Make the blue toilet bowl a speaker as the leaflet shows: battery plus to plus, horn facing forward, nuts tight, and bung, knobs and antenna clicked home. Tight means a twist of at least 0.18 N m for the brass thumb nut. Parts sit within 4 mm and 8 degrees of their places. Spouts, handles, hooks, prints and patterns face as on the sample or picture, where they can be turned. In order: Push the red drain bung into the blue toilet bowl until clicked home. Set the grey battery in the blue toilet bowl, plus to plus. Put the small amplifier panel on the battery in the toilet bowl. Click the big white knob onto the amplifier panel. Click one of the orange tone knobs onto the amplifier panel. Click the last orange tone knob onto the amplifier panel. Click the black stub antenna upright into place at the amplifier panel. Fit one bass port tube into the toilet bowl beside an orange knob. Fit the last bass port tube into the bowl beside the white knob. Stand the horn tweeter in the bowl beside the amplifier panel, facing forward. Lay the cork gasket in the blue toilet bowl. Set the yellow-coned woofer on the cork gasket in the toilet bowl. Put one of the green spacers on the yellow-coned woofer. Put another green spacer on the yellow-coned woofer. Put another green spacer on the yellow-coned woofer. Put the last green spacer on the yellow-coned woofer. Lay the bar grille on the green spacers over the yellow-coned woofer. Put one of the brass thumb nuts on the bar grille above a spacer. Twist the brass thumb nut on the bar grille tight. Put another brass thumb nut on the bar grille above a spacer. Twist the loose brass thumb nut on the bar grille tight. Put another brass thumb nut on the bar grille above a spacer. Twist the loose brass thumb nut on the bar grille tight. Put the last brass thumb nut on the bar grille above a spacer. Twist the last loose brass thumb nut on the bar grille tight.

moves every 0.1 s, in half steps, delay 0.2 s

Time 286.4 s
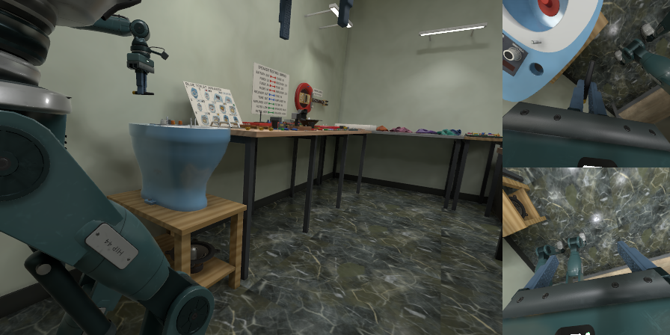C510 R526458378500600500574499433110e538435311 L395480496500600500493500400010e327421467

B514475518
B511479515
B508484511
B505489507
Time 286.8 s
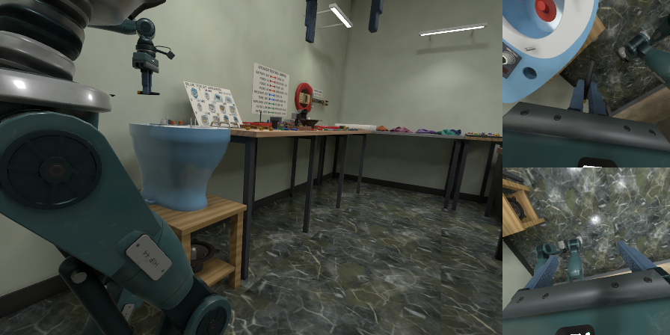C510 R539458381500600500578499437110e554435315 L401480492499600500499500400010e334421459

B503494504
B504497503
B510495505
B519489511
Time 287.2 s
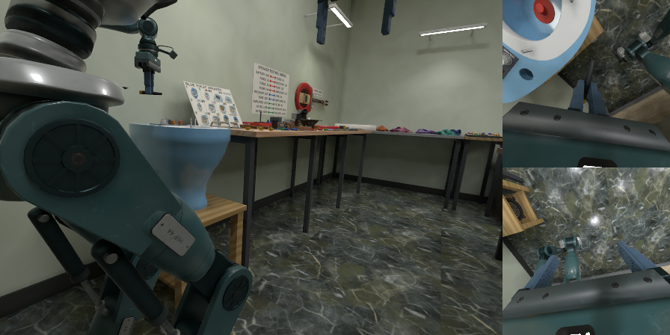C510 R543458383500600500579499439110e558435316 L403480490499600500500500400010e336421457

B529483517
B539478523
B546474527
B551471530
